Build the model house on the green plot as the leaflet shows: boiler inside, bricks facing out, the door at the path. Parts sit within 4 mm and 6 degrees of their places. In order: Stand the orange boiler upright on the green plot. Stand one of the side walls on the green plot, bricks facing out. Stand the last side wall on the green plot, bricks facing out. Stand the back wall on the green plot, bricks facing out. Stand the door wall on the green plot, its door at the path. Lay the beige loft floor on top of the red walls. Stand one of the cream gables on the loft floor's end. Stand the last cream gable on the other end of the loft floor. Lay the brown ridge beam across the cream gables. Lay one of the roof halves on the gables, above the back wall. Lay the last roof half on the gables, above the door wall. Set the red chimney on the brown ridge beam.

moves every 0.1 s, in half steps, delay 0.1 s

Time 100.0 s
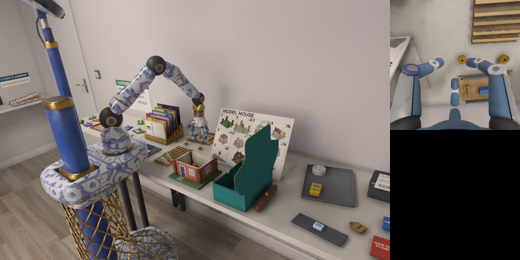C523 R495669618498600498474501597050t500467647i529517646m471516647e449551583

hold
hold
hold
hold
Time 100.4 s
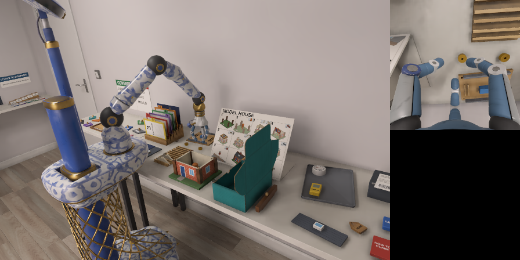C523 R495669617498600498474501597050t500467647i529517646m471516647e449551583

hold
R502500529500488500500
R505500561502476499500
R507502587502464499500
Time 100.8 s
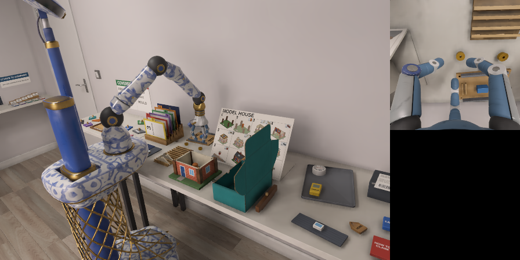C523 R495669624498600498466501594050t500467647i529517646m471516647e450553586

R508502601503454500500
R508504608503450500500
R508508608503450498500
R507514597503454498500
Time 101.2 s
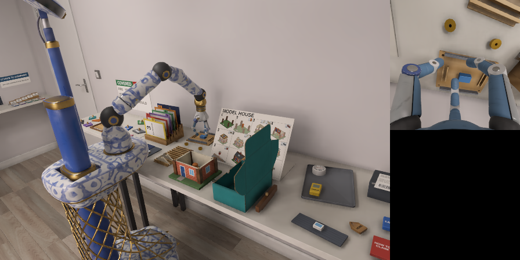C523 R498670646499600499435500576050t500467647i529517646m471516647e453564596

R505520581503460498500
R503524550502474499500
R502522523502488499500
R502512506
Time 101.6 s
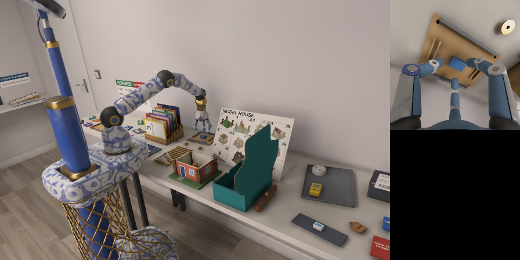C523 R499674658499600499421500561050t500467647i529517646m471516647e455574603

R500504500
hold
hold
R498516501
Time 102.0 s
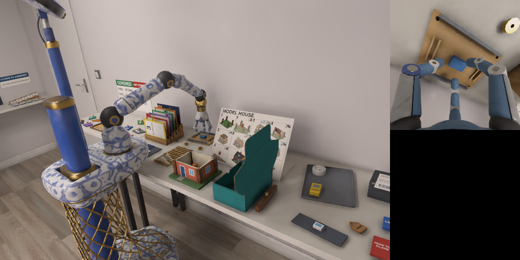C523 R499675658500600500421500561050t500467647i529517646m471516647e455574603

R495530504
R495532504
R497524500
R499512498
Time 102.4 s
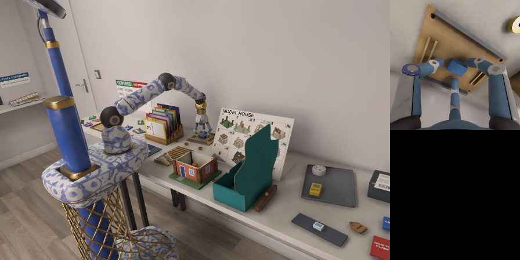C523 R498681659500600500421500561050t500467647i529517646m471516647e455577604

hold
hold
Rt500503500i498499500m503499500
Rt500509500i493496500m508496500
Rt500512500i490494500m511494500
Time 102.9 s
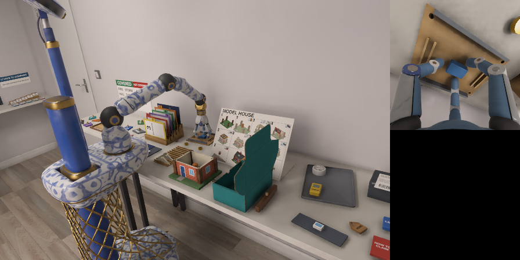C523 R498681659500600500421500561045t500470647i527516647m474515647e455577604

Rt500513500i490494500m511494500
Rt500506500i491495500m505497500
R500500500t500501499i499499499
Rt500506497i492496496m509495496
Rt500512494i485492492m516491491
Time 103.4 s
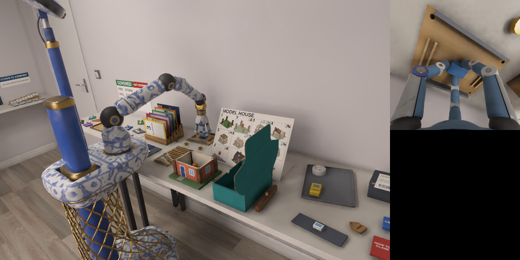C523 R498681659500600500421500561028t500479647i520511647m481511648e455577604

R500496500
R500480500
R500462500i485492493
R500460500i484492492m515493492
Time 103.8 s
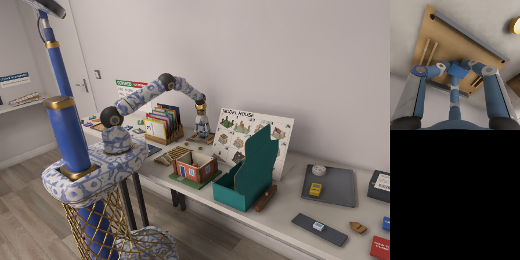C523 R498678659500600500421500561024t500481646i519510646m482509646e455575604

R500468500t500511495i483492491m517493491
R500480500t500512494i481491490m519492490
R500492500t500513494i480490489m520491489
hold
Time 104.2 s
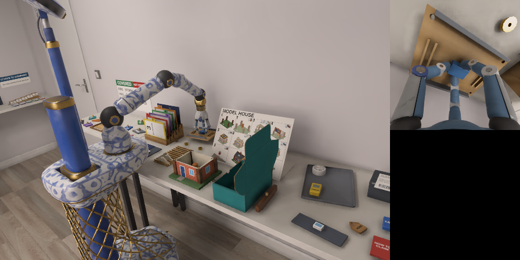C523 R498673659500600500421500561023t500482645i519510646m482509646e454572603

Ri479491489
R499496496
R493476480
R486458461
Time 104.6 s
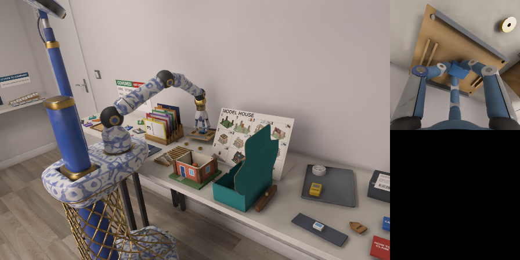C523 R498673658500600500421500561023t500482645i519510646m482509646e454570602

R477450435m521491489
R470454413500502500500
R466458401501502502500
R465462399500502503500
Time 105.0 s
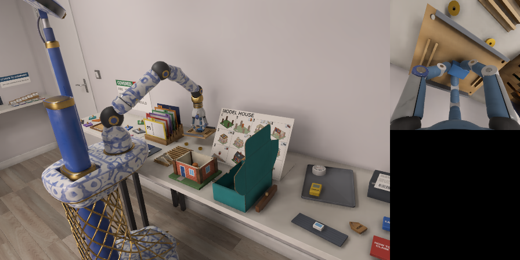C523 R492663643501600501421500561023t500483645i519510646m482510646e449553589

R465464399500502503500
R463466400500502503500
R465466399498504504500i478492489m522492489
R466466398
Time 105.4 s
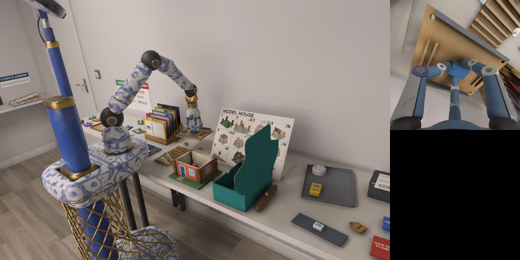C523 R484656621500600501422499562023t500483645i519510646m482510646e440540575

R475468396500502503500
R488472394500502503500
R506482391500502503500
R523490393500502503500
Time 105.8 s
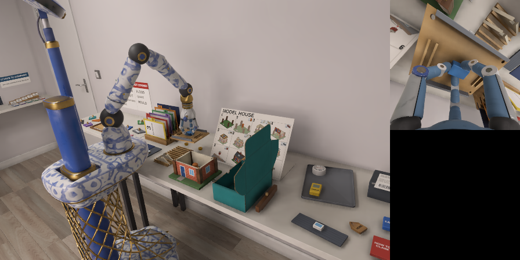C523 R480650599499600501423499564023t500483645i518511646m482510646e431532563

R535494397t500510495i478491488m523492488
R541498397498502501500
R544500398498504501500
R545500399
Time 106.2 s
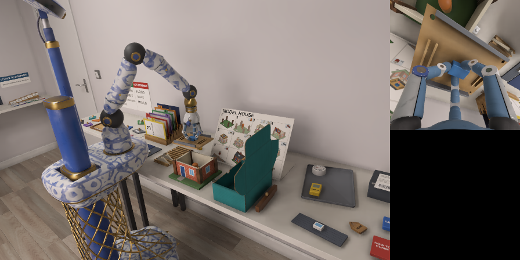C523 R488650573497600501424498565023t500483645i519511646m483510646e433533554

R545500399500502500500
R545502399500502500500
R539508409t500510496i477492488
R533516423498502501500
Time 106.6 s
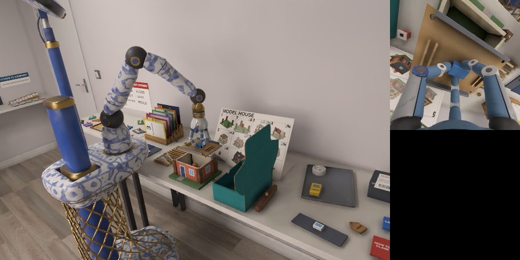C523 R496650554497600501425497566023t500483645i519511646m483510646e436537544

R522520449
R511520474
R504512492
hold
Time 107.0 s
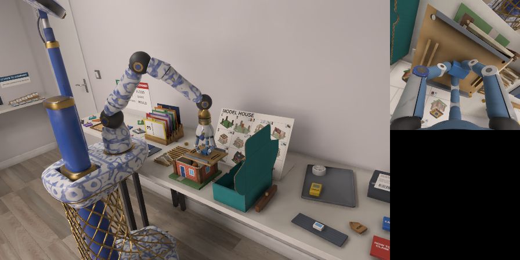C523 R500655544496600501426497567023t500483645i518511646m482510646e440541541

hold
R498498501
R494498502
R473502508502500499500
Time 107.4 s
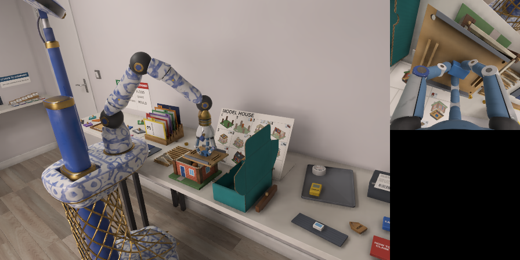C523 R500655544496600501426497567023t500483645i518511646m482510646e440541541

R452506516
R442506519503500498500t500509496m524493487
R442506519
R458504514502500499500
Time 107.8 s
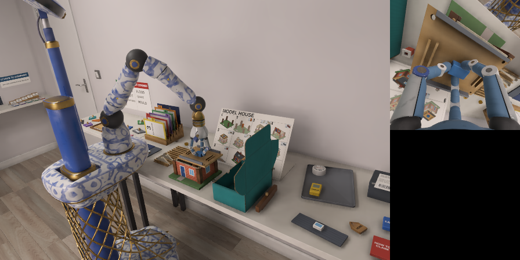C523 R490656548498600502426497567023t500483645i518511646m483511646e434536542

R478500507
R491502502t500508496i477493488m523493488
R497504500
R500508500
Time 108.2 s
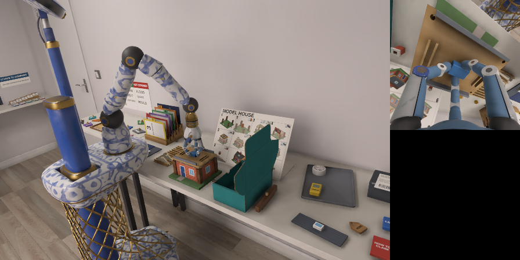C523 R485657549499600502426497567023t500483645i518511646m483511646e432535543

R501510502
R500510500
R500508500
R500504500
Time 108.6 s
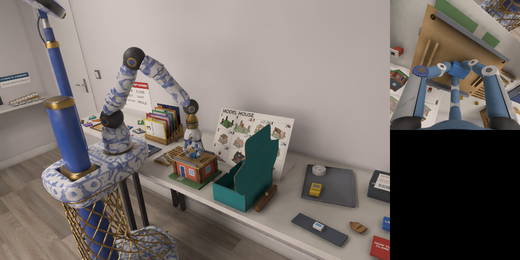C523 R486659549498600502426497567023t500483645i518511646m483511646e434536542

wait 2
Rt500504499i488496495m512496495
Rt500499500i499500500m501500500
Ri501500500m499500500
Rt500498500i501501500m499501500
Rt500498500i501501500m499501500
Rt500497500i502502500m498502500
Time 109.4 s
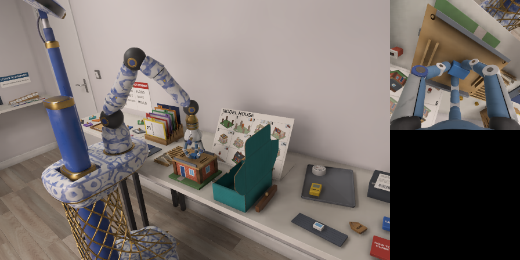C523 R486660549498600503426497567028t500480646i521512646m480511647e434536542

Rt500490501i507505500m492505500
Ri507505500m493504500
R500500500t500492501i505503500
Ri501500500
Rt500498500
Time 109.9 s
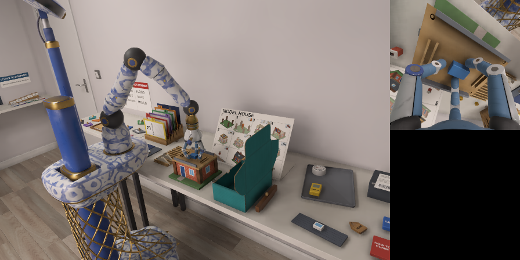C523 R486660549498600503426497567046t500470647i527516646m473516647e434536542

hold
R500486500t500501500i499499500m501499500
R500460500t500501500
R494446519500504500500t500505500i496498500m505497500
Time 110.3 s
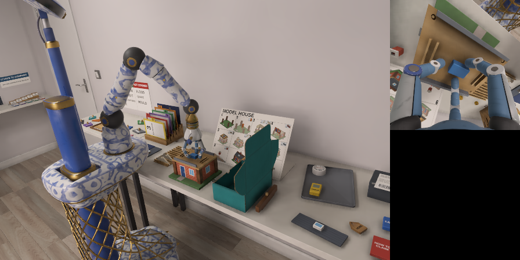C523 R486656549498600502426497567044t500470647i526515646m474515647e431534543

R483448550500510500500t500505500i496498500
R471462579498518501500t500505500i496498500m505497500
R461476591498524501500t500504500i496498500m504498500
R452486596500526500500t500503499i497498499m504498499
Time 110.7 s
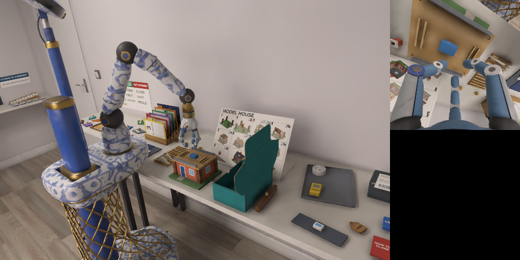C523 R479647567499600502436498577032t500476647i522513646m479512647e424529552

R446492595501526502500t500508497i490494496m510494495
R442494593500526503500t500501499i499499499m502499499
R441496591498526501500t500499501i501500501m498501501
R437496589500526500500t500496502
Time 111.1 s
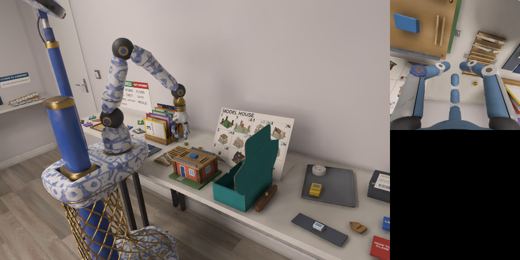C523 R468646585499600501451499587025t500479645i518510645m483510645e417525561

R435498586501526502500
R433498585501526502500
R433498585501528502500
R428498584501528502500
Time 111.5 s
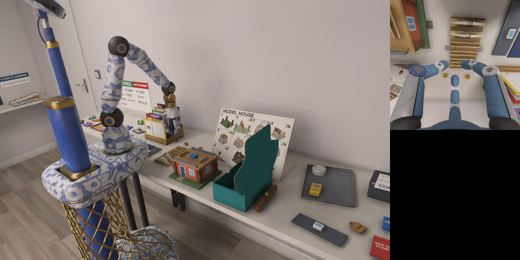C523 R452646606500600501472499596030t500477647i520511646m480511646e411524568

R425500581500526500500
R426500578500526500500
R422500576500526503500
R419500573500526503500
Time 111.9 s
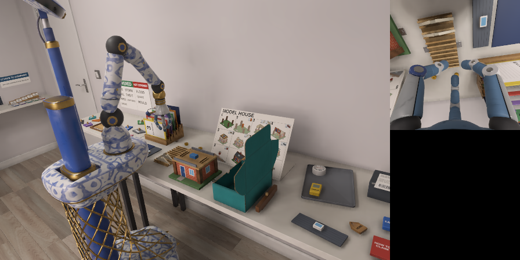C523 R435646623500600501491499600030t500477647i520511646m480511646e408524574

R418500571501526502500
R419500565501526502500e498504527
R423500555500522500500e499506526
R440500540500516500500
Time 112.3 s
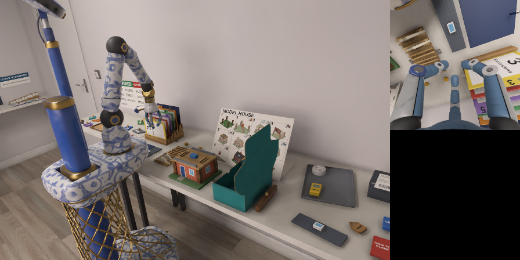C523 R420646635500600500507500600030t500477647i520511646m480511646e407524580

R458500524
R478500511
R492500503
hold
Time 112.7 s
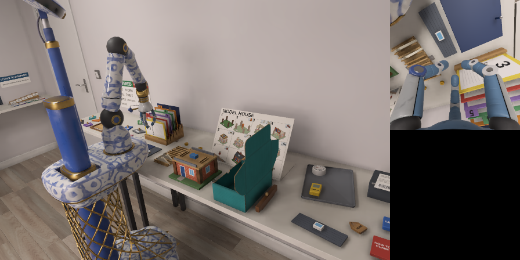C523 R414646639500600501510499599030t500477647i520511646m480511646e406525582

hold
hold
B499498500
B498493500
B497488500
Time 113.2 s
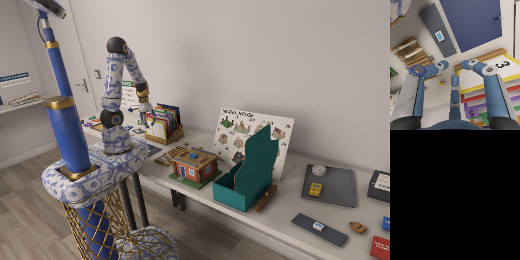C523 R414646638500600501510499599030t500477647i520511646m480511646e407525581

B495483500
B494478500
B493473500
B492469500
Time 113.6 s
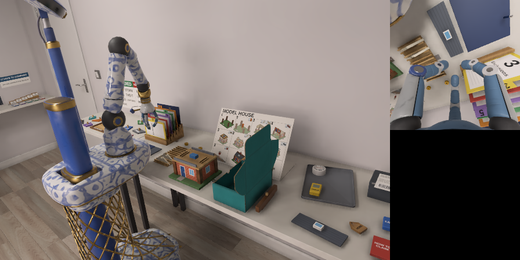C523 R421646628500600501510499599030t500477647i520511646m480511646e412525573

B490466500
B489462500
B489458500
B488455500
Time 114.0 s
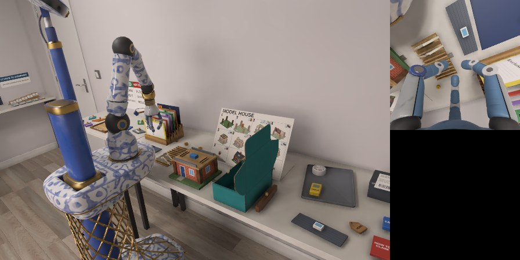C523 R429646615500600501510499599030t500477647i520511646m480511646e421525559

B487453500
B487451501
B486449501
B486447500
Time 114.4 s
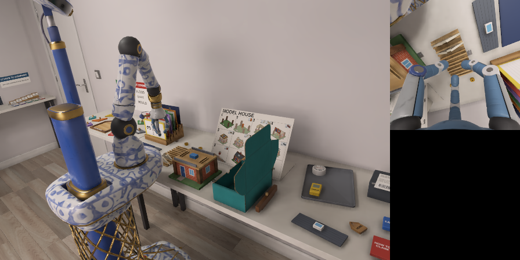C523 R443646595500600501510499600030t500477647i520511646m480511646e433525541

B485447500
B485447500
B485447500
B486447500
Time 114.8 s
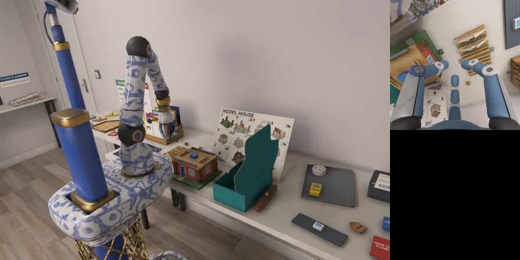C523 R456646574500600501510499600030t500477647i520511646m480511646e446525521

B486448500
B486450500
B487452500
B488455500
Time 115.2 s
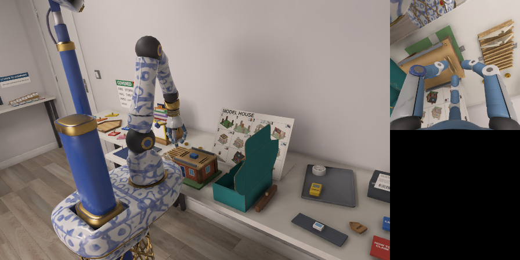C523 R467646558500600501510499600030t500477647i520511646m480511646e459525502

B489457501
B489460501
B490464500
B491469500
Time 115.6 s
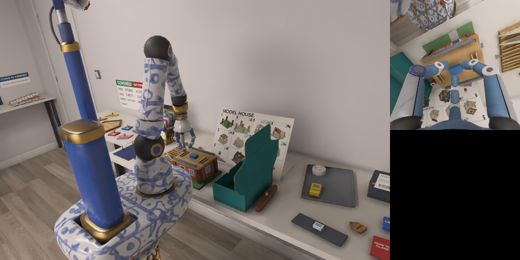C523 R477646543500600501510499600030t500477647i520511646m480511646e469525487

B493473500
B494477500
B495481500
B496486500
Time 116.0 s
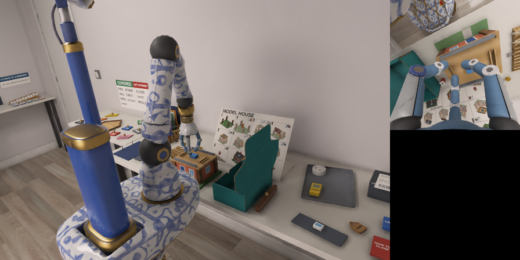C523 R483646534500600501510499600030t500477647i520511646m480511646e475525478

B497491500
hold
hold
hold
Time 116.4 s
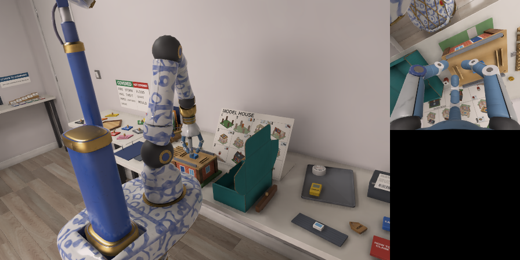C523 R484646532500600501510499600030t500477647i520511646m480511646e476525476

R483504520500504500500
R467508542500508500500
R452514563500514500500
R442516573500522500500
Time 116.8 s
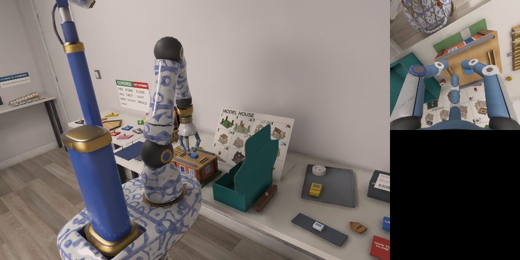C523 R478647540500600501516499599030t500477647i520511646m480511646e478527483

R437516577500524500500
R436518578500524500500
R437518579500524500500
R439518578502522499500
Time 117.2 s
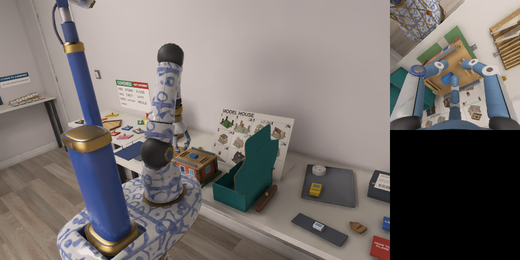C523 R463651560500600500536501593030t500477647i520511646m480511646e476535499

R439520578502522499500
R439520578502524499500
R439522578502524499500
R437526577502524499500
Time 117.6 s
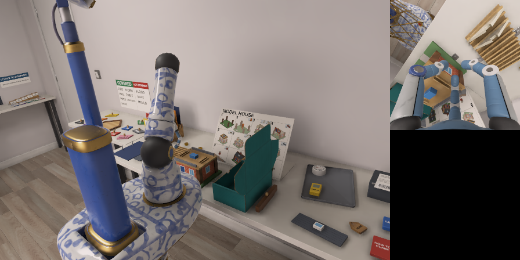C523 R451655575500600499550501587030t500477647i520511646m480511646e469544513

R439532575503524500500
R444538572503522500500e466564555
R454544559503520500500e471564549
R467548542503516500500
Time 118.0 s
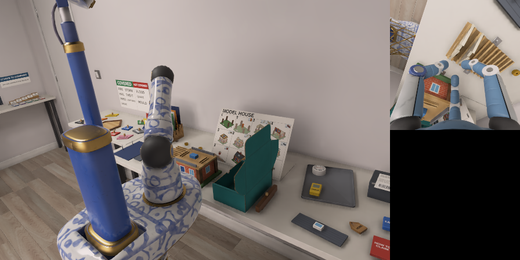C523 R438665591500600499565501576030t500477647i520511646m480511646e461558525

R482540523503510500500
R494528509
R501514502
hold
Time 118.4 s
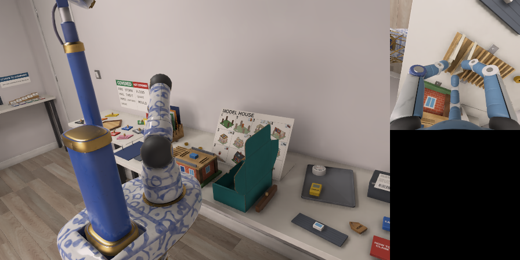C523 R437670593500600500567500574030t500477647i520511646m480511646e459564529

hold
R500498500
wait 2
R498514494
R496530491
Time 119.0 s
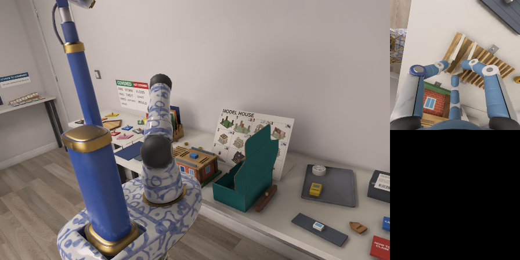C523 R437670593500600500567500574030t500477647i520511646m480511646e459564529

R495536494
R499532498
R499528498
R500520500
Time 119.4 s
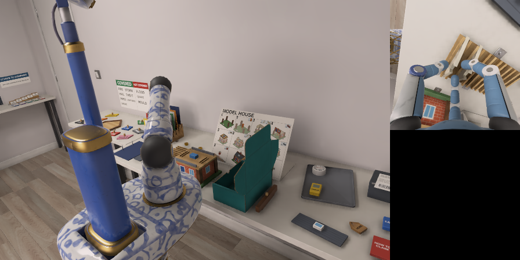C523 R436678592500600500567500574030t500477647i520511646m480511646e458568531

R500512500
hold
hold
Rt500503500i498499500m502499500
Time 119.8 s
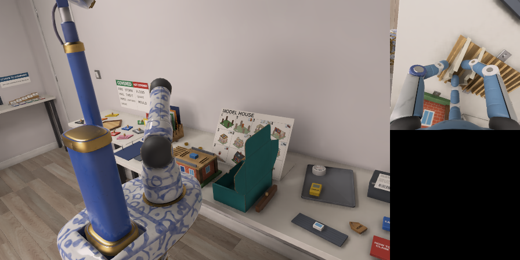C523 R436680592500600500567500574029t500477647i520511646m480511647e458569531

Rt500505500i496498500m504498500
Rt500505500
Rt500505500i496498500m504498500
Rt500505500i496498500m504497500
Rt500505500i496498500m504497500
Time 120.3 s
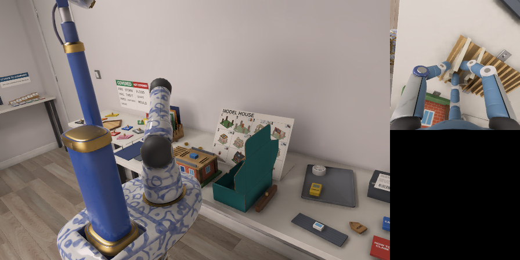C523 R436680592500600500567500574019t500483647i516509646m484509647e458569531

Rt500505500i496498500m504497500
Rt500501500i496498500m505497500
Rt500502499i499499499m501499499
Rt500508496i493495496m508495495
